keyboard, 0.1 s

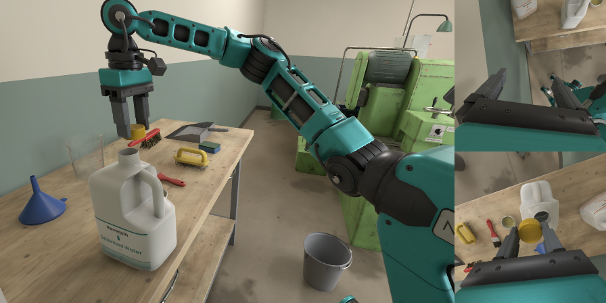R -195 172 504, 1 100 0, -38 0 -93, 47. L 108 8 84, -44 89 8, 53 18 83, 94. Camera 484, 2 40 92, 100 -4 0

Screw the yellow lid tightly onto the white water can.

R> a5 s7 q1 x10
